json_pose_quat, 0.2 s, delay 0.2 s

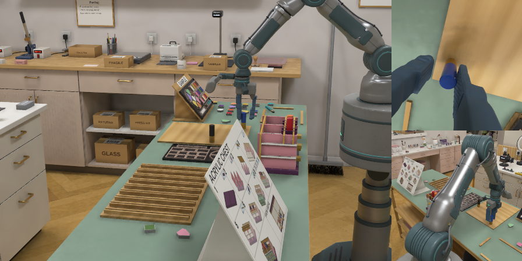R 577 201 920, 0 0 -100, 99 14 0, 35. Base. Camera 72 2250 1522, 31 -90 -30, -95 -33 -1
{"arm": {"position": [0.577, 0.201, 0.920], "rotation": [0.000, -0.658, -0.753, -0.002], "gripper": 0.035}, "base": [0.000, 0.000, 0.000]}

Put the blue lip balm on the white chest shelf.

{"arm": {"position": [0.577, 0.202, 0.919], "rotation": [0.000, -0.658, -0.753, -0.003], "gripper": 0.017}}
